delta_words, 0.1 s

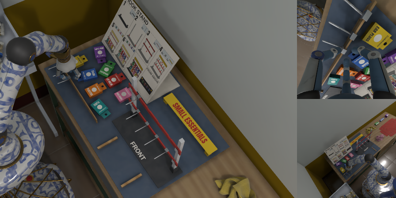R -284 1611 1011, 6 100 4, 84 -7 54, 32, tips 0 -24 147, 21 12 147, -20 12 147. Base. Camera 1674, 4 87 48, 100 -5 0

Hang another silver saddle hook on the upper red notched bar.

R down 6 tipaway 0t500500500i500500500m500500500 B500500500
